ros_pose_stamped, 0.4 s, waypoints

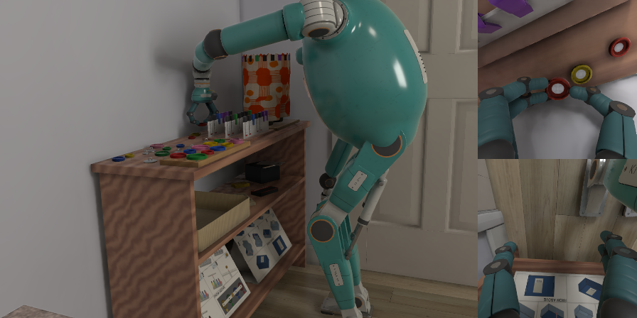R 107 -233 265, 0 1 -100, -3 100 1, 126, tips 0 -75 146, 12 74 147, -12 74 147. L 569 -23 760, 5 -2 -100, 50 87 1, 29, tips 0 25 130, 12 -20 131, -12 -21 131. Base. Camera -175 1651 995, 33 -92 -20, -94 -33 -3
right_pose: {position: {x: 0.1074, y: -0.2325, z: 0.2652}, orientation: {x: 0.014, y: -1.000, z: -0.004, w: 0.001}}
right_gripper: {position: 0.1261}
right_thumb: {thumb_x: 0.0000, thumb_y: -0.0749, thumb_z: 0.1456}
right_index: {index_x: 0.0115, index_y: 0.0737, index_z: 0.1467}
right_middle: {middle_x: -0.0115, middle_y: 0.0737, middle_z: 0.1467}
left_pose: {position: {x: 0.5688, y: -0.0229, z: 0.7599}, orientation: {x: 0.259, y: 0.965, z: -0.003, w: 0.028}}
left_gripper: {position: 0.0293}
left_thumb: {thumb_x: 0.0000, thumb_y: 0.0255, thumb_z: 0.1298}
left_index: {index_x: 0.0115, index_y: -0.0205, index_z: 0.1306}
left_middle: {middle_x: -0.0115, middle_y: -0.0215, middle_z: 0.1309}
base: {forward: 0.0000, left: 0.0000, turn_left: 0.000}

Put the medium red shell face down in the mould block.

right_pose: {position: {x: 0.1076, y: -0.2326, z: 0.2651}, orientation: {x: 0.014, y: -1.000, z: -0.004, w: 0.001}}
right_index: {index_x: 0.0115, index_y: 0.0736, index_z: 0.1468}
right_middle: {middle_x: -0.0115, middle_y: 0.0736, middle_z: 0.1468}
left_pose: {position: {x: 0.5580, y: 0.0736, z: 0.7799}, orientation: {x: 0.252, y: 0.967, z: -0.004, w: 0.026}}
left_gripper: {position: 0.0147}
left_thumb: {thumb_x: 0.0000, thumb_y: 0.0184, thumb_z: 0.1268}
left_index: {index_x: 0.0115, index_y: -0.0159, index_z: 0.1290}
left_middle: {middle_x: -0.0115, middle_y: -0.0158, middle_z: 0.1287}
base: {forward: 0.0002, left: -0.0003, turn_left: 0.000}
